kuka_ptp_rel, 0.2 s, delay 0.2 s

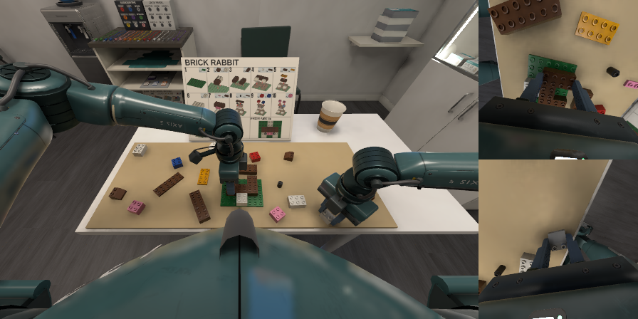R joints 98 66 -122 134 -106 70 129, 302 -248 759, 0 0 -100, -85 -52 1, 31. L joints 93 18 -109 103 -91 72 -7, 399 24 776, 0 -1 -100, 100 -2 0, 57. Torso joints 290. Base. Head 0 49. Camera 106 0 1215, 66 0 -75, 0 -100 0

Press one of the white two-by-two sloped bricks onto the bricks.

R: GRIP(0.0)
L: PTP_REL {A1 0.01, A2 -0.34, A3 -0.03, A4 -0.19, A5 0.00, A6 0.17, A7 0.10}
L: GRIP(66.7)
